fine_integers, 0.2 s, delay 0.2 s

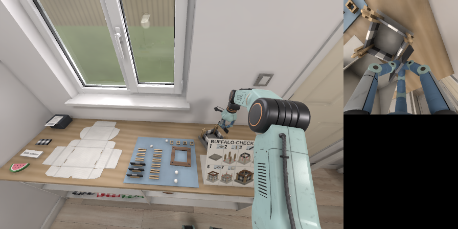R 611 -121 170, 0 0 -100, 42 -91 0, 0, tips 0 -10 146, 5 5 145, -4 5 146. Base. Camera 55 215 790, 73 5 -69, 6 -100 0
61128,-12126,16979,30633,6807,-12,0,0,-1034,14587,473,486,14471,-440,471,14557,0,0,0

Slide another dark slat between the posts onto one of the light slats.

61123,-12091,15686,30700,6824,145,5287,0,2555,11694,-3382,-1952,9929,3333,-1958,9835,-17,20,-1
